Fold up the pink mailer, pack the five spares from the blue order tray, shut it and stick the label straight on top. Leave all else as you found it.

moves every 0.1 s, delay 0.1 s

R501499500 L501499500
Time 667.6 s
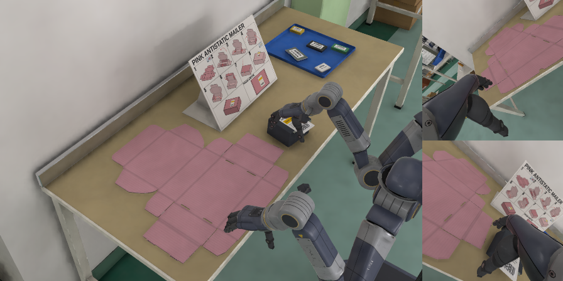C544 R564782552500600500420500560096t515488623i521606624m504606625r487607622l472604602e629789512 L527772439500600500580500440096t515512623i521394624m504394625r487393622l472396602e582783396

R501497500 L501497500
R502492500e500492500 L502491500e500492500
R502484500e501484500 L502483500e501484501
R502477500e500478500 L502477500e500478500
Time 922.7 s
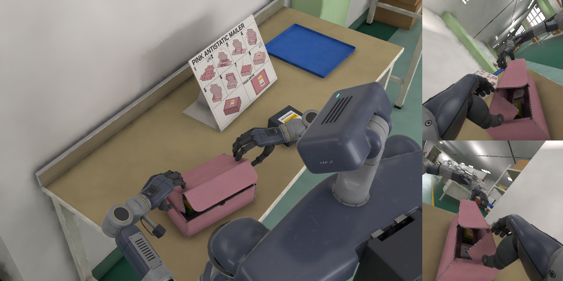C544 R526769516444582484422442477057t515510624i521581626m504583625r488584622l473586609e616769476 L472767478531582548455557432057t515490624i521419625m504417625r488416622l473414610e478775381

R521499529503485494500i500502500 L530457499494484503500i500498500e498499499
R524518521503484495500 L546463495493480504500
R511529510504487497500 L553471500493480503500
R499537503505489498500 L553483512495483502500
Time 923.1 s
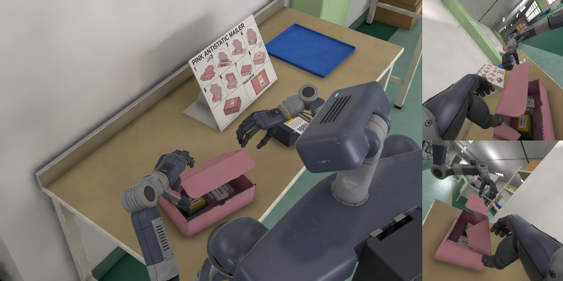C544 R533773526454586478424448460058t515510624i521583626m504583625r488584622l473586609e613758488 L485753478516588545470548418058t515490624i521417625m504417625r488416622l473414610e478775383

R495540502505490498500e486493509 L548498525496487501500
R496531501503493498500e490493508 L536505525497492501500
R498514500502497499500 L517503512
L504501501500499500500
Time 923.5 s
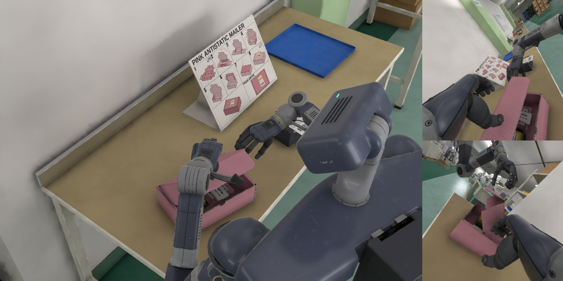C544 R531788527458588476429452448058t515510624i521583626m504583625r488584622l473586609e609756491 L503752487507591542482542411058t515490624i521417625m504417625r488416622l473414610e477773393

hold
hold
hold
L499500500
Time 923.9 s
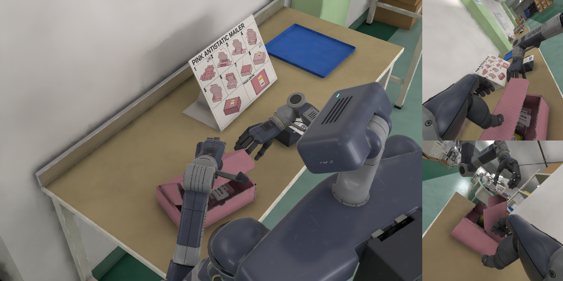C544 R531788526458588477429453448058t515510624i521583626m504583625r488584622l473586609e609756491 L503752487507590542483543411058t515490624i521417625m504417625r488416622l473414610e478773392

L498500500
hold
hold
hold
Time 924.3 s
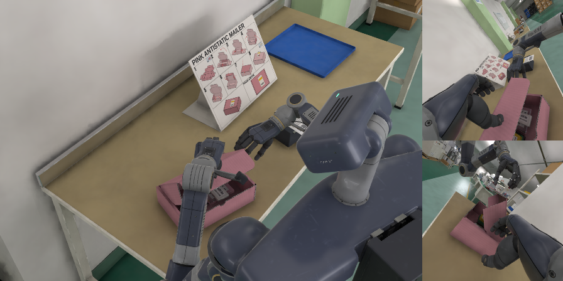C544 R531788527458588477429453448058t515510624i521583626m504583625r488584622l473586609e609756491 L503752487507591542483543411058t515490624i521417625m504417625r488416622l473414610e478773392

hold
R496507498
R492515497
R494515497
R498512498 L500502498
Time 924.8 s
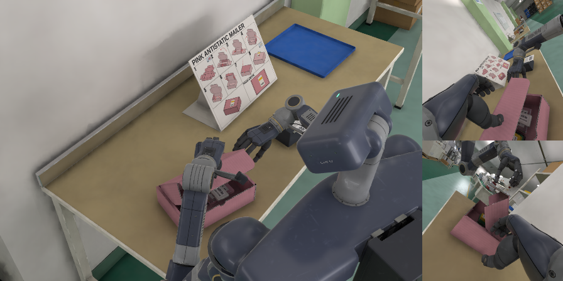C544 R529792526458588477429453448057t515510624i521583626m504583625r488584622l473586609e607757490 L503752487507591542483542411058t515490624i521417625m504417625r488416622l473414610e478773392

R499511498 L501510497
R499510498 L502519496501499500500
R500510497i500498500 L500524497502499499500
R499509497i500496500 L498525499504500499500
